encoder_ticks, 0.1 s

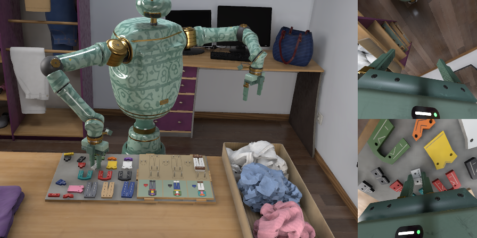R joints 62 95 -110 118 75 -51 116, 215 -472 26, -1 -1 -100, 93 38 -1, 21. L joints 107 61 -107 105 124 -98 73, 456 326 239, 0 0 -100, 0 100 0, 110. Torso joints 381. Base. Camera 1563 -1374 1042, -62 65 -43, 71 71 6
2751,3130,802,3386,2902,1467,3365,21,3261,2737,826,3239,3453,935,2877,110,381,0,0,2048

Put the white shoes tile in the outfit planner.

2751,3131,803,3387,2903,1466,3364,17,3261,2737,826,3239,3453,935,2877,110,381,0,0,2048
